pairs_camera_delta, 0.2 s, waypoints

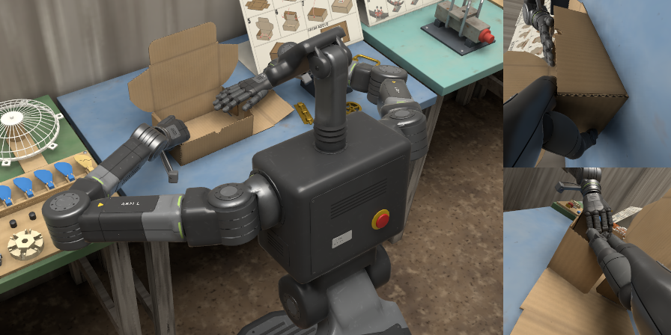R -19 -139 1873, -35 88 32, -70 -3 -71, 29, tips 55 104 74, 27 143 97, 4 154 102, -17 145 97, -40 122 86. L -221 -64 1765, -35 17 92, -79 48 -38, 11, tips 13 -35 123, 21 -60 125, 4 -62 124, -13 -62 121, -28 -61 109. Base. Camera 1211, 3 -72 -69

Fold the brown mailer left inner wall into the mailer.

R: position x=+1 y=+5 z=+4 rotation rx=-0.3 ry=+0.4 rz=-0.6 grip=-1 thumb thumb_x=+0 thumb_y=+0 thumb_z=+0 index index_x=+0 index_y=-1 index_z=+0 middle middle_x=+0 middle_y=+0 middle_z=+0 ring ring_x=+0 ring_y=+0 ring_z=+0 little little_x=+0 little_y=-1 little_z=+2 | L: position x=-1 y=+7 z=+8 rotation rx=+0.7 ry=-0.1 rz=+0.6 grip=-10 thumb thumb_x=+3 thumb_y=-13 thumb_z=-4 index index_x=+0 index_y=+6 index_z=-2 middle middle_x=+0 middle_y=+3 middle_z=-1 ring ring_x=+0 ring_y=+2 ring_z=-1 little little_x=+0 little_y=+0 little_z=+0 | base forward=+0 left=+0 turn_left=+0.0
